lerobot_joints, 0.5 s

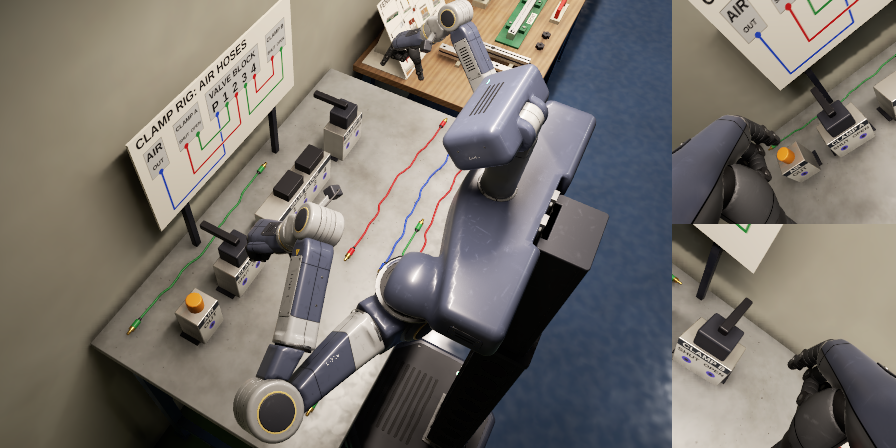R joints 81 62 -41 86 62 -94 -18, 432 -531 283, 0 0 -100, 100 0 0, 72, tips 15 -12 123, 15 106 124, 6 44 74, -10 40 66, -21 39 60. L joints 65 96 -56 130 83 -96 63, 376 198 357, 0 0 -100, -100 0 0, 72, tips 15 12 123, 15 -106 124, 6 -44 74, -10 -40 66, -21 -39 60. Torso joints 676. Base. Camera -19 684 1357, 27 -51 -82, -87 -49 2
{"right_j1.pos": 81.2, "right_j2.pos": 61.9, "right_j3.pos": -40.8, "right_j4.pos": 85.7, "right_j5.pos": 62.3, "right_j6.pos": -94.4, "right_j7.pos": -18.4, "right_grip.pos": 75, "right_thumb_x.pos": 15.1, "right_thumb_y.pos": -12.3, "right_thumb_z.pos": 123.0, "right_index_x.pos": 15.4, "right_index_y.pos": 105.5, "right_index_z.pos": 123.8, "right_middle_x.pos": 6.0, "right_middle_y.pos": 43.6, "right_middle_z.pos": 74.4, "right_ring_x.pos": -9.7, "right_ring_y.pos": 40.2, "right_ring_z.pos": 66.3, "right_little_x.pos": -21.1, "right_little_y.pos": 38.9, "right_little_z.pos": 60.0, "left_j1.pos": 65.5, "left_j2.pos": 95.7, "left_j3.pos": -56.1, "left_j4.pos": 130.2, "left_j5.pos": 82.6, "left_j6.pos": -96.4, "left_j7.pos": 63.1, "left_grip.pos": 75, "left_thumb_x.pos": 15.1, "left_thumb_y.pos": 12.3, "left_thumb_z.pos": 123.0, "left_index_x.pos": 15.4, "left_index_y.pos": -105.5, "left_index_z.pos": 123.8, "left_middle_x.pos": 6.1, "left_middle_y.pos": -43.6, "left_middle_z.pos": 74.4, "left_ring_x.pos": -9.7, "left_ring_y.pos": -40.4, "left_ring_z.pos": 66.2, "left_little_x.pos": -21.5, "left_little_y.pos": -38.5, "left_little_z.pos": 59.9, "t1.pos": 675.9, "forward.pos": 0.0, "left.pos": 0.0, "turn_left.pos": 0.0}

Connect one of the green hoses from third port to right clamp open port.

{"right_j1.pos": 81.0, "right_j2.pos": 62.4, "right_j3.pos": -40.6, "right_j4.pos": 85.4, "right_j5.pos": 62.4, "right_j6.pos": -94.6, "right_j7.pos": -18.3, "right_grip.pos": 75, "right_thumb_x.pos": 14.9, "right_thumb_y.pos": -12.0, "right_thumb_z.pos": 123.1, "right_index_x.pos": 15.6, "right_index_y.pos": 105.6, "right_index_z.pos": 124.2, "right_middle_x.pos": 6.0, "right_middle_y.pos": 43.6, "right_middle_z.pos": 74.3, "right_ring_x.pos": -9.8, "right_ring_y.pos": 40.2, "right_ring_z.pos": 66.1, "right_little_x.pos": -20.9, "right_little_y.pos": 38.9, "right_little_z.pos": 60.0, "left_j1.pos": 65.2, "left_j2.pos": 96.2, "left_j3.pos": -55.7, "left_j4.pos": 129.6, "left_j5.pos": 83.1, "left_j6.pos": -96.6, "left_j7.pos": 63.0, "left_grip.pos": 75, "left_thumb_x.pos": 15.1, "left_thumb_y.pos": 12.0, "left_thumb_z.pos": 123.1, "left_index_x.pos": 15.6, "left_index_y.pos": -105.7, "left_index_z.pos": 124.2, "left_middle_x.pos": 6.2, "left_middle_y.pos": -43.6, "left_middle_z.pos": 74.3, "left_ring_x.pos": -9.7, "left_ring_y.pos": -40.4, "left_ring_z.pos": 66.0, "left_little_x.pos": -21.3, "left_little_y.pos": -38.5, "left_little_z.pos": 59.8, "t1.pos": 662.4, "forward.pos": 0.1, "left.pos": 0.1, "turn_left.pos": 0.0}
